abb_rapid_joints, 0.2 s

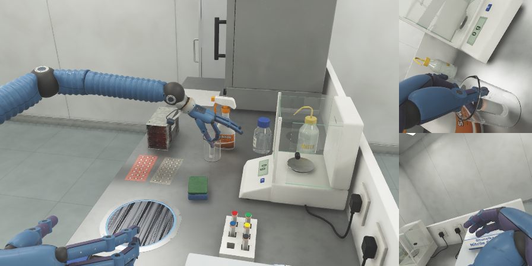R joints 151 38 -136 112 3 -11 -161, 760 -20 380, 17 93 -34, 98 -15 9, 116, tips 15 -27 139, 23 111 142, 6 111 142, -11 111 137. L joints -47 104 47 76 89 -39 -7, 781 849 70, 15 26 -95, -99 8 -13, 34, tips 62 -68 131, 23 -63 142, 4 -172 117, -18 -163 112. Torso joints 255. Camera 991 -362 729, -18 87 -46, 98 20 -1
T_ROB_R: MoveAbsJ [150.9,38.4,-136.2,112.3,2.9,-10.8,-161.1], vmax, fine, tool0;
T_ROB_R: g_MoveTo 116.2;
T_ROB_R: Set_thumb [15.0,-27.0,138.7];
T_ROB_R: Set_index [23.0,110.7,142.2];
T_ROB_R: Set_middle [6.1,110.9,142.1];
T_ROB_R: Set_ring [-10.6,111.5,137.5];
T_ROB_L: MoveAbsJ [-46.8,103.8,47.5,76.1,88.5,-38.5,-6.8], vmax, fine, tool0;
T_ROB_L: g_MoveTo 34.1;
T_ROB_L: Set_thumb [61.7,-68.4,131.2];
T_ROB_L: Set_index [22.7,-63.0,142.0];
T_ROB_L: Set_middle [4.0,-172.1,117.2];
T_ROB_L: Set_ring [-18.1,-162.7,112.0];
Set_torso [254.7];

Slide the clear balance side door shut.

T_ROB_L: MoveAbsJ [-45.8,104.0,47.6,75.9,88.8,-39.7,-7.2], vmax, fine, tool0;
T_ROB_L: g_MoveTo 37.2;
T_ROB_L: Set_thumb [62.4,-65.8,131.8];
T_ROB_L: Set_index [22.7,-63.1,142.0];
T_ROB_L: Set_middle [4.1,-172.7,117.7];
T_ROB_L: Set_ring [-18.7,-162.3,112.1];
